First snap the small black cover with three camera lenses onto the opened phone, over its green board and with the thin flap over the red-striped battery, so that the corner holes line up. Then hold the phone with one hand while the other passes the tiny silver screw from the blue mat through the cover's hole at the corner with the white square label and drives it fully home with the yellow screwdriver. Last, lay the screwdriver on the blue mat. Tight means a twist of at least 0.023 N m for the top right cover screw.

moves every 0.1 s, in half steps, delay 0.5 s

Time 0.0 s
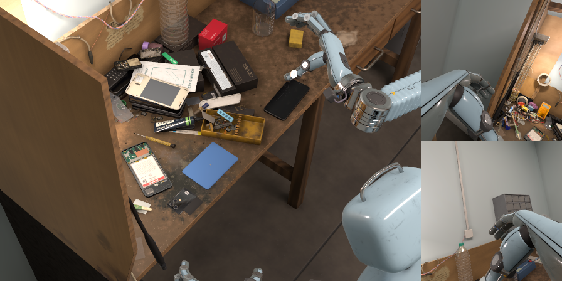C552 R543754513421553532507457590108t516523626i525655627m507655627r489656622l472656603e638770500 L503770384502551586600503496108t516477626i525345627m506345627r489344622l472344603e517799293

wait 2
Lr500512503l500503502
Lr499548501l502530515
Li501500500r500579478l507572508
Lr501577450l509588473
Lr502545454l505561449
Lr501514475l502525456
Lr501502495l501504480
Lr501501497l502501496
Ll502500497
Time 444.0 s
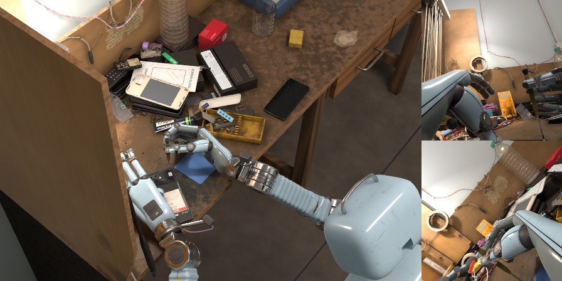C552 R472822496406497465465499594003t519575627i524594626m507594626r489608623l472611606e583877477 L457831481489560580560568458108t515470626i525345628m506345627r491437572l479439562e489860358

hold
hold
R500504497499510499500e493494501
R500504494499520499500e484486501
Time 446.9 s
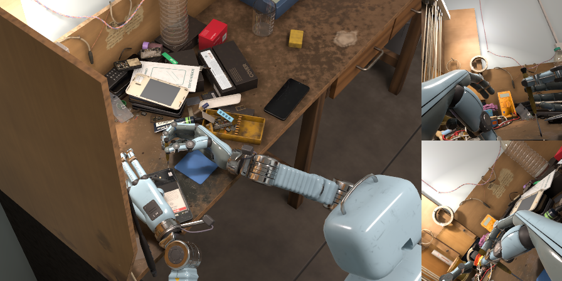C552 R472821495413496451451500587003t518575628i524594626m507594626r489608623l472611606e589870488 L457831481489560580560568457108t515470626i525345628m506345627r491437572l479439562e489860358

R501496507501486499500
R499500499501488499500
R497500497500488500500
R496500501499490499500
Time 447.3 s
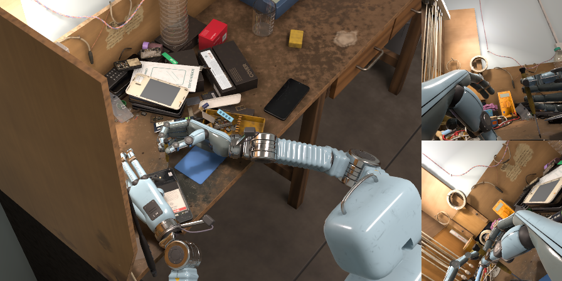C552 R471821495431497428428499569003t518575628i524594626m507594626r489608623l472611606e598856502 L457831481489560580560568457108t515470626i525345628m506345627r491437572l479439562e489859358

R493500496501492499500
R499498504501492499500e490390504
R504498513e492406500
R507498516501496499500
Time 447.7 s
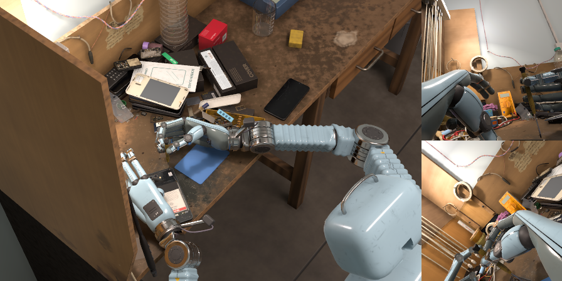C552 R471821494441497420419499559003t518575628i524594626m507594626r489608623l472611606e602840509 L457831481489560580560568457108t515470626i525345628m506345627r491437572l479439562e489859358

hold
hold
hold
hold
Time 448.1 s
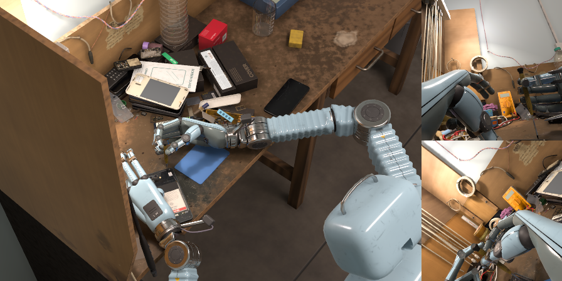C552 R470821495446496416416499554003t518575628i524594626m507594626r489608623l472611606e600818512 L457831480489560580560568458108t515470626i525345628m506345627r491437572l479439562e489860358

R497500500500490500500
R494500503499478501500
R493498501500470500500
R496500501501470499500
R496500501500474497500
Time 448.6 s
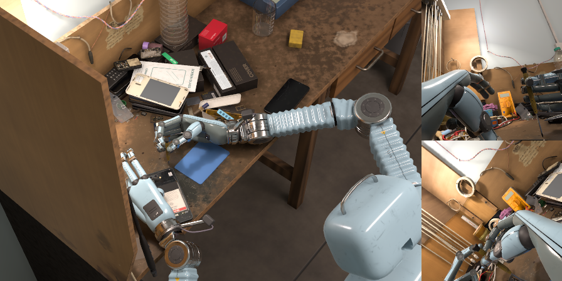C552 R471821496447497415415499553003t518575628i524594626m507594626r489608623l472611606e600811511 L457831481489560579560568457108t515470626i525345628m506345627r491437572l479439562e489860358

R496500501499480499500
R497500500500488500500
R499502499500494500500
hold
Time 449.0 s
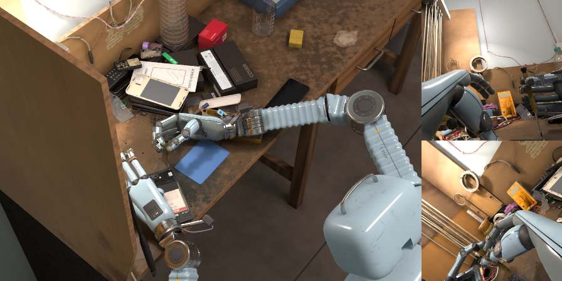C552 R471821496460497408408499540003t518575628i524594626m507594626r489608623l472611606e593805509 L457831481489560579560568457108t515470626i525345628m506345627r491437572l479439562e489860358

hold
hold
R500498503
hold
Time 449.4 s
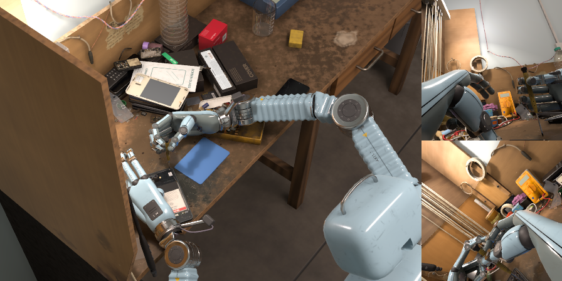C552 R471821496475497403403500525003t518575628i524594626m507594626r489608623l472611606e585805506 L457831481489560579560568457108t515470626i525345628m506345627r491437572l479439562e489860358

R501500501
R501502501
hold
hold
hold
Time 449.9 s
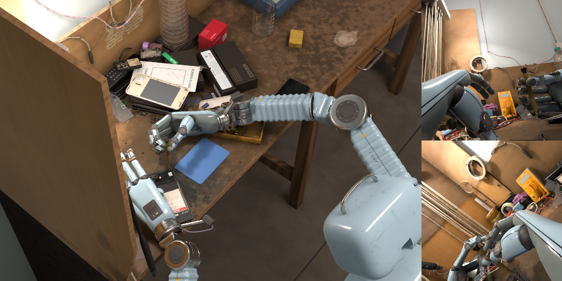C552 R471821496476497403403500524003t518575628i524594626m507594626r489608623l472611606e585805506 L457831481489560580560568457108t515470626i525345628m506345627r491437572l479439562e489860358

R499500499
hold
hold
hold
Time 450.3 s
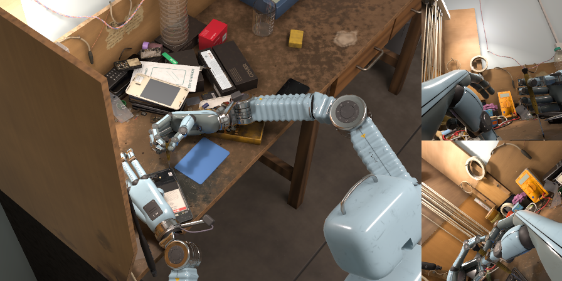C552 R471822496476497403403500524003t518575628i524594626m507594626r489608623l472611606e585806506 L457831481489560580560568457108t515470626i525345628m506345627r491437572l479439562e489860358

R501500499
hold
R500502500
R500502500
hold
R501500499
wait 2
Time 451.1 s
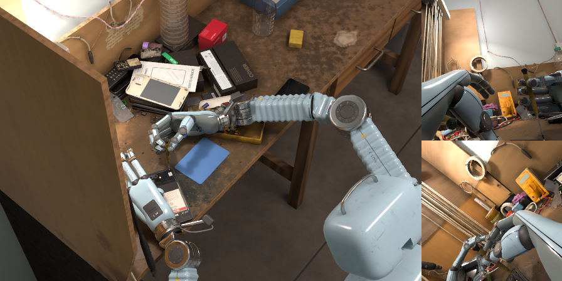C552 R471822496476497403403500524003t518575628i524594626m507594626r489608623l472611606e585806506 L457831481489560580560568457108t515470626i525345628m506345627r491437572l479439562e489860358

R500502500
hold
R500504500
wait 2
R503504500500506500500
R503504500500512500500
R506504500500518500500
R504504499500522500500
R506504500501524499500
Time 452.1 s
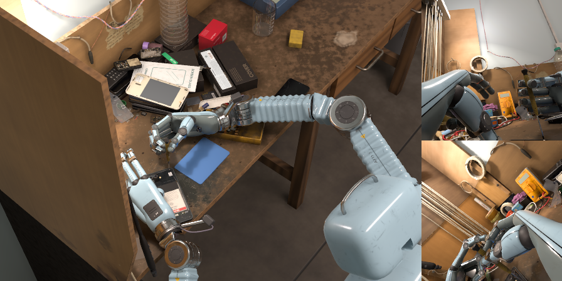C552 R471822496476497403403500524003t518575628i524594626m507594626r489608623l472611606e585806506 L457831481489560580560568457108t515470626i525345628m506345627r491437572l479439562e489860358

R506502500501526499500
R506504497500528500500e542538515
R506504497500528500500
R507502499500522500500e528558509
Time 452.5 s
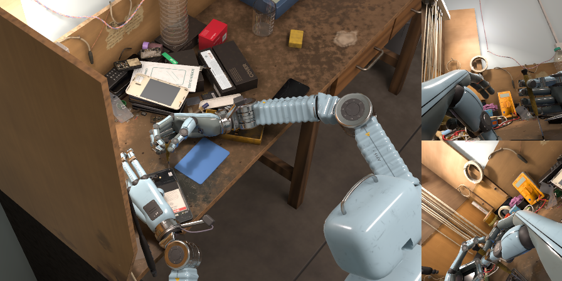C552 R471822496468496405405499532003t519575628i524594626m507594626r489608623l472611606e589806508 L457831481489560580560568458108t515470626i525345628m506345627r491437572l479439562e489860358

R507502496500514500500e515530504
R503502489500510500500e504496501
R503504492500512500500e494458497
R504502496500518500500e487434493
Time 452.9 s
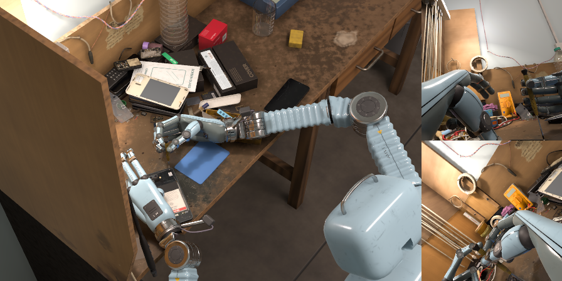C552 R471822496450497413413499550003t519575628i524594626m507594626r489608623l472611606e598810511 L457831481489560580560568457108t515470626i525345628m506345627r491437572l479439562e489860358

R504502499499524499500
R504504499500526497500
R503504497501524499500
R503504497500520500500
